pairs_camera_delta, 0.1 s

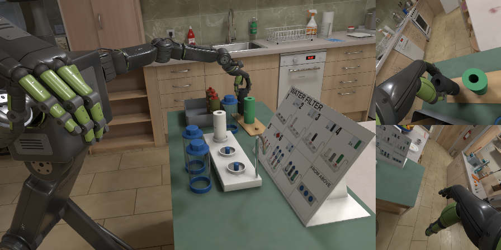R -166 2 344, 8 90 42, 98 1 -21, 96, tips 15 -12 123, 21 106 124, 4 106 125, -13 107 122, -28 104 102. L 277 -169 1388, 10 90 42, -84 30 -45, 44, tips 15 -16 124, 24 -75 125, 6 -75 125, -10 -40 58, -21 -40 52. Base. Camera 595, -9 -90 -42

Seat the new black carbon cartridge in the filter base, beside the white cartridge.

R: position x=+0 y=+0 z=+0 rotation rx=+0.0 ry=+0.0 rz=-0.1 | L: position x=-4 y=-36 z=-17 grip=-15 thumb thumb_x=+2 thumb_y=-29 thumb_z=-7 index index_x=-2 index_y=+15 index_z=-3 middle middle_x=+0 middle_y=+14 middle_z=-4 ring ring_x=-1 ring_y=-1 ring_z=-1 little little_x=+0 little_y=-1 little_z=-1 | base forward=+0 left=+0 turn_left=+0.0
